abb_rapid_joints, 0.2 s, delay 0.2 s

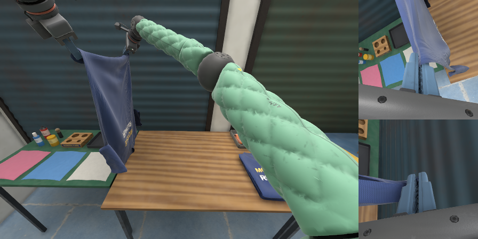R joints 108 -10 -79 34 101 -52 110, 1043 345 1509, 51 66 -55, 67 11 74, 4. L joints 124 65 -80 122 88 -101 -167, 629 352 1513, 62 9 -78, -49 -73 -48, 2. Torso joints 746. Base. Head 0 29. Camera 155 11 1532, 87 0 -49, 0 -100 1
T_ROB_R: MoveAbsJ [108.4,-9.7,-79.5,33.8,101.0,-52.4,109.9], vmax, fine, tool0;
T_ROB_R: g_MoveTo 4.0;
T_ROB_L: MoveAbsJ [124.3,64.8,-79.8,121.8,88.2,-100.9,-166.7], vmax, fine, tool0;
T_ROB_L: g_MoveTo 2.5;
Set_torso [746.5];
Set_base [0.0,0.0,0.0];
Set_head [0.1,28.6];

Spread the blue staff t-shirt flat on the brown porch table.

T_ROB_R: MoveAbsJ [108.4,-9.6,-79.5,34.1,100.9,-51.8,109.9], vmax, fine, tool0;
T_ROB_R: g_MoveTo 0.0;
T_ROB_L: MoveAbsJ [124.4,64.8,-79.8,121.8,88.2,-100.9,-166.8], vmax, fine, tool0;
T_ROB_L: g_MoveTo 0.0;
Set_base [0.0,0.1,0.0];
